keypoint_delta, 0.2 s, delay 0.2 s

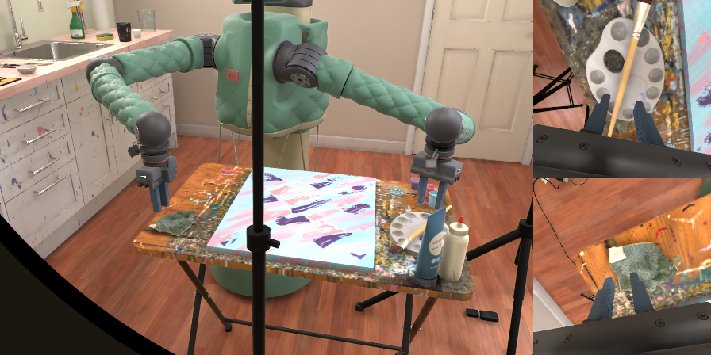R -274 587 1065, 0 100 0, 38 0 92, 24. L 427 571 1060, 0 100 0, -73 0 68, 36. Camera 667, 0 43 90, 100 0 0

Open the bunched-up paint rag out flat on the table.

R503551484499499500499500500 L500500500
